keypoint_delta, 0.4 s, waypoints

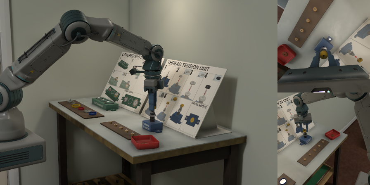R 59 370 1620, 1 100 0, 29 -1 96, 26. Camera 469, 0 19 98, 100 0 0

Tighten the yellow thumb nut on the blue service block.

R500502500475500530518501470
